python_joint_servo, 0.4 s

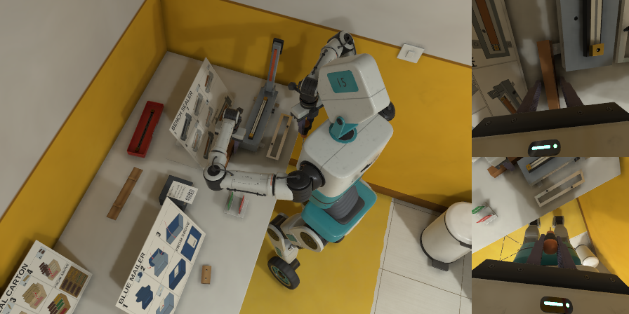R joints 115 11 -74 115 126 -98 -62, 225 -9 298, -9 -5 -99, -15 -99 6, 29. L joints 74 36 -85 94 -103 87 -4, 478 162 23, 0 0 -100, -89 -46 0, 49. Torso joints 330. Base. Camera -258 925 1788, 33 -37 -87, -69 -72 4
right.servo_j([2.001, 0.193, -1.292, 2.000, 2.208, -1.717, -1.076])
right.gripper.move(0.029)
left.servo_j([1.297, 0.624, -1.485, 1.643, -1.798, 1.511, -0.077])
left.gripper.move(0.049)
torso.move(0.330)
base.move(0.000, 0.000, 0.000)

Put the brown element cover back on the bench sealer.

right.gripper.move(0.000)
left.servo_j([1.291, 0.623, -1.487, 1.641, -1.804, 1.506, -0.069])
left.gripper.move(0.046)
